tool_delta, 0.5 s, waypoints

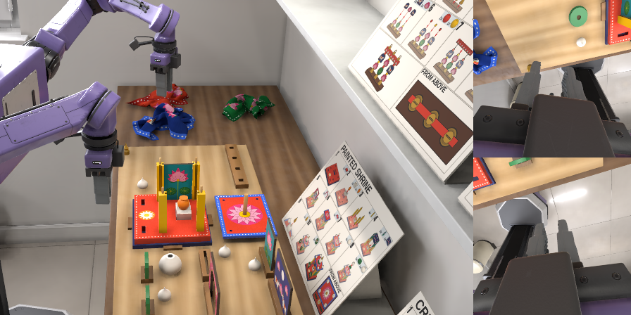R -240 712 1059, 0 100 0, 6 0 -100, 18. L -171 713 1634, 0 100 0, -29 0 -96, 32. Base. Camera 1012, 3 50 87, 100 -6 0

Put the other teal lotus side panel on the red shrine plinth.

R501499500 L499499500 B500500584
